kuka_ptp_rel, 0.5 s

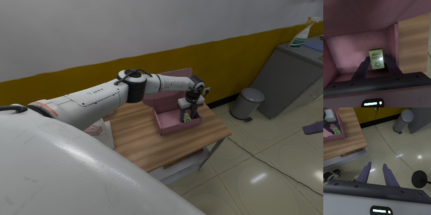R joints 103 55 -93 105 86 -81 24, 530 -248 1054, 34 6 -94, 44 -89 10, 44. L joints 72 10 -96 40 -95 70 -98, 591 144 758, 0 0 -100, 77 -64 0, 57. Torso joints 394. Base. Head 32 49. Camera 137 41 1361, 56 35 -75, 52 -85 0

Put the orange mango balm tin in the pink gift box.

R: PTP_REL {A1 0.02, A2 0.04, A3 0.01, A4 0.06, A5 0.00, A6 -0.01, A7 0.03}
L: PTP_REL {A1 4.47, A2 3.84, A3 0.54, A4 8.31, A5 0.54, A6 4.16, A7 3.91}
L: GRIP(56.3)
